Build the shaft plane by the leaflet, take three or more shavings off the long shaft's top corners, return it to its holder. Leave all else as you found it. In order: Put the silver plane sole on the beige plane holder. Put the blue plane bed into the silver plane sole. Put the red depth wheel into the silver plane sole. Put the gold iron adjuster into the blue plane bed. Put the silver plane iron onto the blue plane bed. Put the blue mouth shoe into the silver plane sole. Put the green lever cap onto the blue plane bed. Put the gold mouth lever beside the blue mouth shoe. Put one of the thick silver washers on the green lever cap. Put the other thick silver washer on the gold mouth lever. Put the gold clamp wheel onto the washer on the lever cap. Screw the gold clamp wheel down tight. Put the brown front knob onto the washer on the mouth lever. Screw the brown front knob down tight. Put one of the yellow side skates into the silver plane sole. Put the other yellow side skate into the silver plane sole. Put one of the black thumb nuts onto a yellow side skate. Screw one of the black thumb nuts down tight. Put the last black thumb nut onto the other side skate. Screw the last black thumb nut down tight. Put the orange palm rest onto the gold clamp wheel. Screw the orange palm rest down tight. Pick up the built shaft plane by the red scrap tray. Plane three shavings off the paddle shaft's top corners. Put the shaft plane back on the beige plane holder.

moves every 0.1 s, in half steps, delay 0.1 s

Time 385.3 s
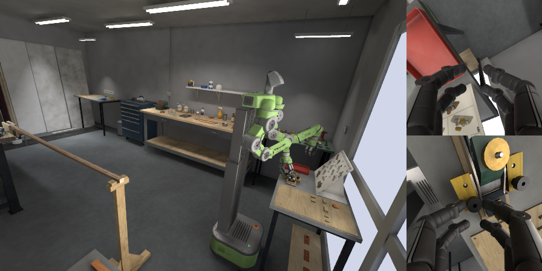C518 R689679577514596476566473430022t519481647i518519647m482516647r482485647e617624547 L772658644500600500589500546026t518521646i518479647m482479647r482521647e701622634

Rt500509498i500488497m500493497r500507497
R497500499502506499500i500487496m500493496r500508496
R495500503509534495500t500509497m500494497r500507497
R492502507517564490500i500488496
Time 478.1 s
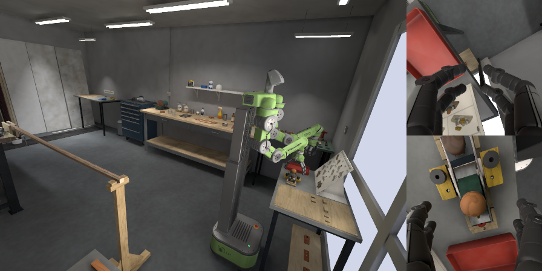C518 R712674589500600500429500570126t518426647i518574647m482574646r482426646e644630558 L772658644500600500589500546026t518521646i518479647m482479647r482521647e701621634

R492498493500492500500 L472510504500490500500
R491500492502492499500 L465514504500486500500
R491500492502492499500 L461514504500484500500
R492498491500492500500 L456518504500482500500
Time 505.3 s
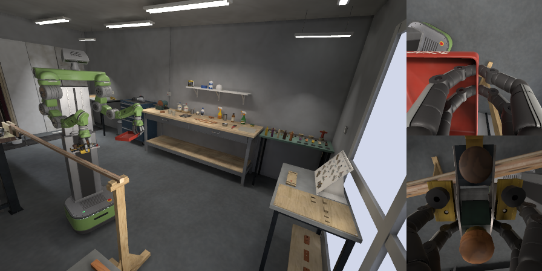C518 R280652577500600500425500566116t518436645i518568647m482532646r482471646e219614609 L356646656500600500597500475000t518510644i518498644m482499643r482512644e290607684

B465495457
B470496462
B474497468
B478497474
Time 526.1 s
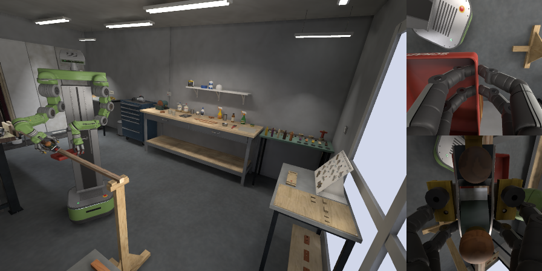C518 R212658582526586545541448575116t518436645i518567647m482532646r482471646e178602629 L242686619499600500585501447000t518510644i518498644m482500643r482512644e252629695

R502470487469500518500 L592498496e513494494
R504470486469500518500 L593498494
R504468486469500518500 L594498493
R505470489470498516500 L594498496
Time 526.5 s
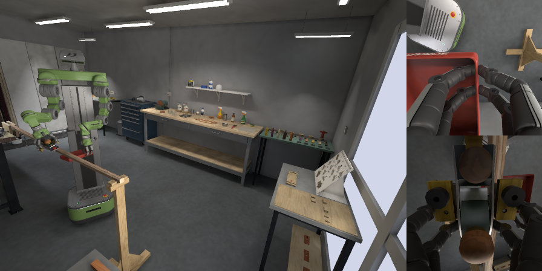C518 R212654578514596523546474585116t518436645i518568647m482532646r482471646e178606636 L262687617499600500585501447000t518510644i518498644m482500643r482512644e255628695

R511470495471494514500 L593496497
R515472503472486513500 L592494499
R521478512482476509500 L590490502
R528484519492468504500 L587484510
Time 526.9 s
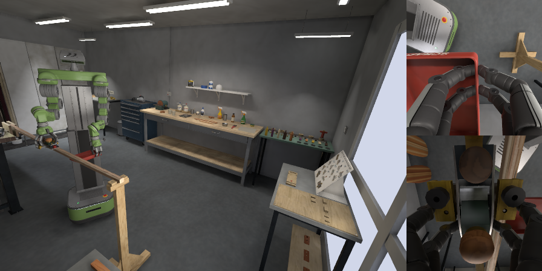C518 R214651576503600502541497591115t518436645i518568647m482532646r482471646e178608641 L283686616499600500585501447000t518510644i518497644m482500643r482512644e259627690

R531486523497466501500 L574468525
R529488524497466501500 L564452540
R528488526499464502500 L558444550500498500500
R530488527500464500500 L554442553
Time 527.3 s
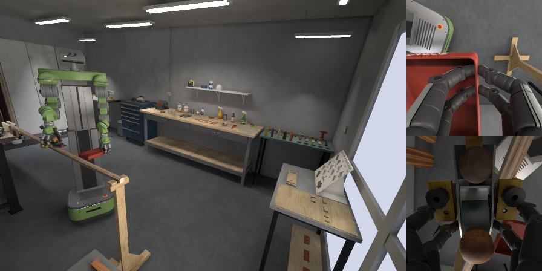C518 R221651580501600500516500599115t518436645i518568647m482532646r482471646e179608643 L299679622499600500585500447000t518510644i518498644m482500643r482512644e263625690

R530488527500464500500 L554440553500498500500
R529490524500464500500 L554442553500498500500
R531490523500466500500 L557442552
R529490524500466500500 L557442552500498500500
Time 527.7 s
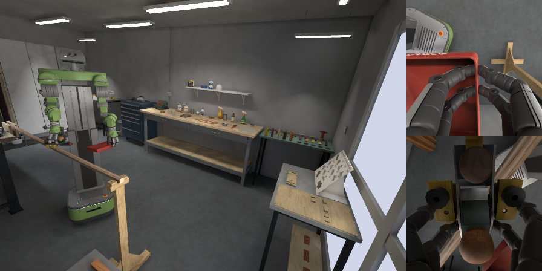C518 R227651585500600500488500599115t518436645i518568647m482532646r482471646e180607644 L311666633500600499586500448000t518510644i518498644m482500643r482512644e265620693

R529488524500464500500 L555442551i501538468m501535469r501459471
R529488524500464500500 L554442553502498501500
R528488526500466500500 L552444552502498501500
R525488524500468500500 L550448548
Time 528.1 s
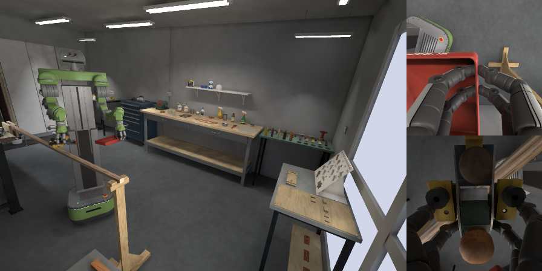C518 R234651590500600500462500592115t518436645i518568647m482532646r482471646e181607644 L324654643499600499586500450000t518510644i518497644m482500643r482512644e269613694

R521488519498472499500 L541456539500498500500
R517488514498480499500 L531466530
R506490509500490500500 L515480517
R499488504
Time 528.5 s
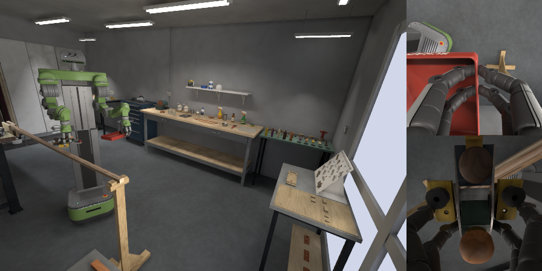C518 R239651594500600500445500584115t518436645i518568647m482532646r482471646e183607644 L333646651499600499587500451000t518510644i518498644m482500643r482512644e273607695

hold
hold
hold
L498496503500498500500
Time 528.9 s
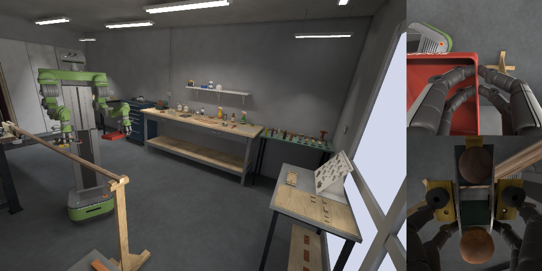C518 R239651593500600500445500583115t518436645i518568647m482532646r482471646e183607644 L333646651500600499587500451000t518510644i518497644m482500643r482512644e273606695

hold
L498498503500500500500
hold
hold
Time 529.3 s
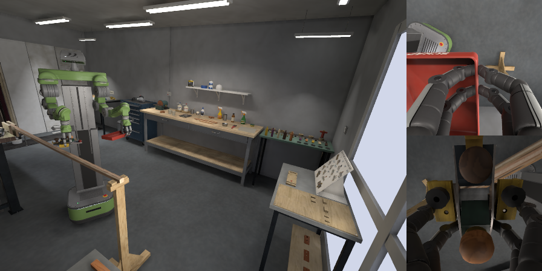C518 R239651594500600500445500583115t518436645i518568647m482532646r482471646e183607644 L333646651500600500587500451000t518510644i518497644m482500643r482512644e273606695

L496496502
hold
Rt501546498
hold
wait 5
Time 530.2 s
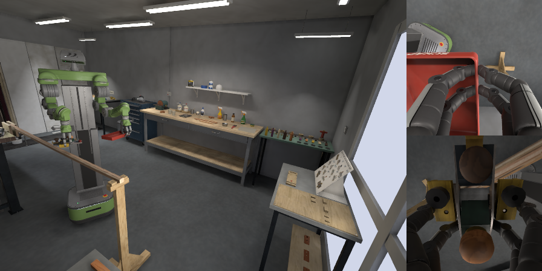C518 R239651594500600500445500583115t519436645i518568647m482532646r482471646e183607644 L333646651500600500587500451000t518510644i518497644m482500643r482512644e273606695

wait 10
Rt500546498
Ri501435495
Ri501435495
Ri501435495
Ri501435495
Ri501435495 B500501497
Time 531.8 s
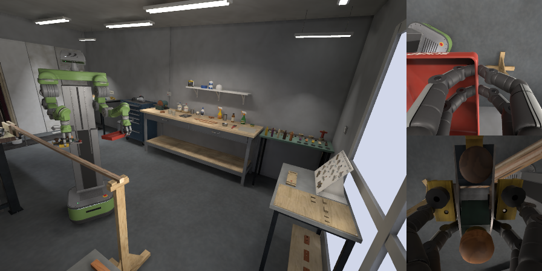C518 R239651594500600500445500583115t519436645i518568647m482532646r482471646e183607644 L333646651500600500587500451000t518510644i518497644m482500643r482512644e273606695

Ri501435495m501450474r501546476 B500503490
Ri501435495m501450474r501546476 B499505480
Ri501435495m501450474r501546476 B499508469
Ri501435495m501450474r501546476 B499511460
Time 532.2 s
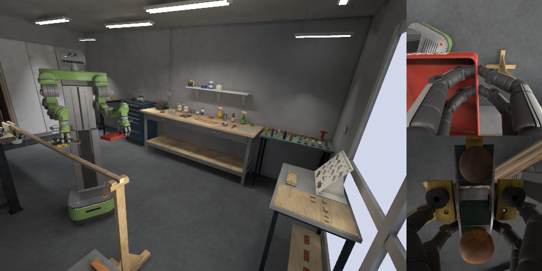C518 R236651593500600500449500586115t519436645i518568647m482532646r482471646e182607645 L332646646500600500585500447000t518510644i518498644m482500643r482512644e274606693

Ri501435495m501450474r501546476 B500513451
Ri501435495m501450474r501546476 Li501539467r501460472 B500514444
Ri501435495m501450474r501546476 B499516437
Ri501435495m501450474r501546476 B499518431
